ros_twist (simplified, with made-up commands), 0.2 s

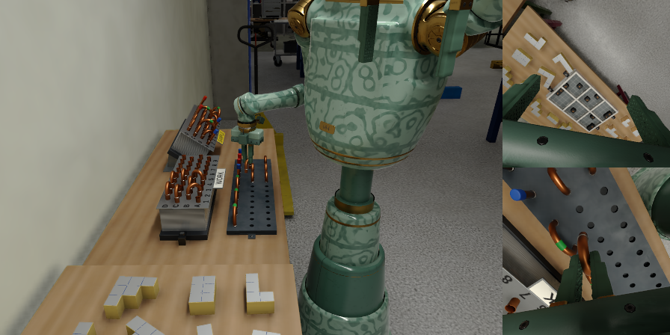R 176 -373 137, 0 0 -100, -57 82 0, 12. L 414 413 636, 0 0 -100, -1 100 0, 110. Base. Camera 848 739 727, -47 -77 -43, -85 53 -2

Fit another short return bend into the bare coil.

right_twist: {linear: {x: 0.189, y: -0.049, z: 0.089}, angular: {x: 0.00, y: 0.00, z: -0.70}}
right_gripper: {position: 0.000}
left_twist: {linear: {x: 0.000, y: 0.000, z: 0.000}, angular: {x: 0.00, y: 0.00, z: 0.00}}
left_gripper: {position: 0.110}
cmd_vel: {linear: {x: 0.000, y: 0.000}, angular: {z: 0.00}}
